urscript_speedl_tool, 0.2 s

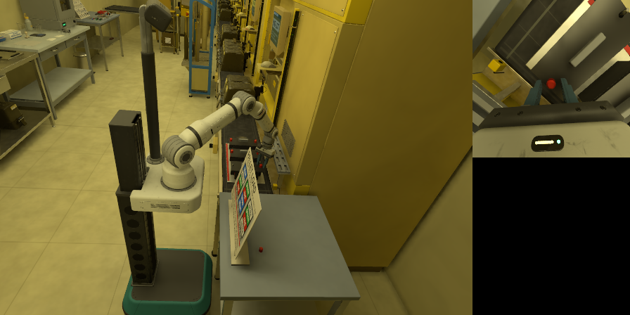R 263 990 1402, -13 98 -17, -80 0 60, 38. Base. Camera 1048, 6 56 83, 99 -10 0

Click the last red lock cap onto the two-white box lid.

speedl(in_tool([0.020, 0.000, -0.096, 0.00, 0.00, 0.00]), a=5)
rq_move(167)
set_base([0.000, 0.000, 0.00])
